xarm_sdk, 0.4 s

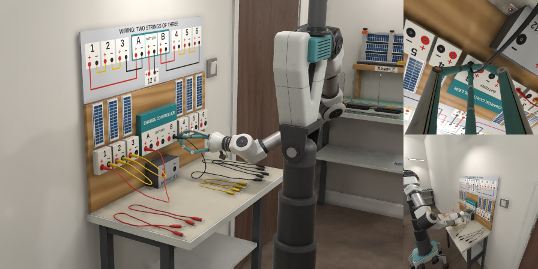R 623 -295 965, 100 0 -4, 0 100 0, 4, tips 0 -8 199, 8 4 199, -7 4 199. Base. Camera -625 1631 1631, 49 -83 -27, -86 -51 0
arm.set_servo_cartesian([622.7, -295.2, 965.5, 178.4, 87.9, 178.6])
arm.set_gripper_position(18)
arm.move_thumb(0.0, -7.6, 198.7)
arm.move_index(7.8, 4.4, 198.7)
arm.move_middle(-7.2, 4.1, 198.8)
base.move(0.0, 0.0, 0.0)

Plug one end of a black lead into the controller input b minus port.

arm.set_servo_cartesian([638.1, -297.7, 967.1, 179.3, 87.9, 179.4])
arm.set_gripper_position(0)
arm.move_thumb(0.0, -1.2, 196.7)
arm.move_index(-1.1, -0.9, 195.6)
arm.move_middle(1.5, -1.1, 195.8)
base.move(0.1, -0.1, 0.0)
